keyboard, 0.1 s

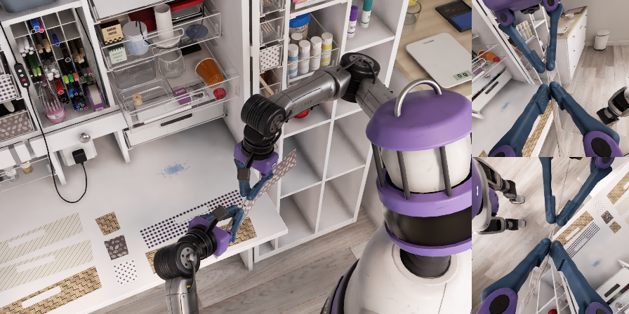R -1 1074 764, -15 97 -21, -81 0 58, 1. L -32 1092 719, 53 38 76, 82 0 -57, 0. Camera 1421, -2 78 63, 100 3 0

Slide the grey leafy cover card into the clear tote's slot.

R> x1
